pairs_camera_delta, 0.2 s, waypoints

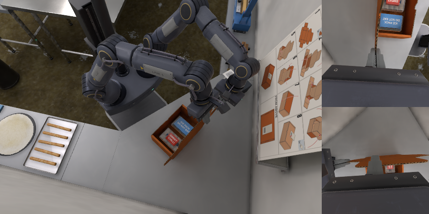R 168 48 687, 28 61 74, -70 66 -27, 0. L 255 -2 832, -23 60 76, -71 -64 29, 2. Base. Camera 948, -2 -41 -91

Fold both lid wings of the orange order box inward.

R: position x=-16 y=-14 z=+6 rotation rx=-0.5 ry=+0.3 rz=-0.1 | L: position x=+0 y=-1 z=+0 rotation rx=+0.5 ry=-0.1 rz=+0.1 grip=-2 | base forward=+0 left=+0 turn_left=+0.0
